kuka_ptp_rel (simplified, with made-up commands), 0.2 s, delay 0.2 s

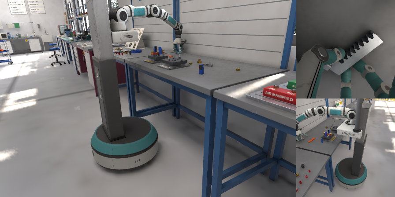R joints -19 78 40 0 62 -118, 750 242 835, 0 0 -100, -73 68 0, 23, tips 0 -15 147, 112 -37 129, 11 15 147, -13 20 147, -42 -14 146. Torso joints 741. Base. Camera -427 -1573 1150, 37 86 -35, 90 -42 -6

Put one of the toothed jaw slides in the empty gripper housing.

PTP_REL {A1 0.87, A2 -6.21, A3 9.03, A4 -0.04, A5 -2.83, A6 3.10}
GRIP(7.8)
SET_thumb({thumb_x 0.0, thumb_y 1.7, thumb_z 0.7})
